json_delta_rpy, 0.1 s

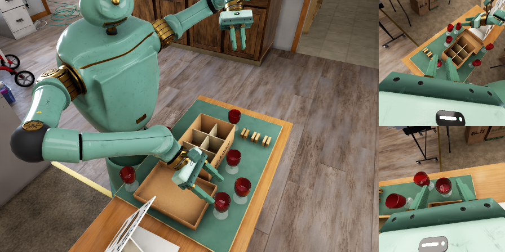R 665 -150 138, 75 20 -63, 26 -96 0, 66. L 466 266 345, 54 -54 -64, -71 -71 0, 20. Base. Camera 868 -468 759, -48 53 -70, 77 64 -4

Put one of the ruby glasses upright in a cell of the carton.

{}
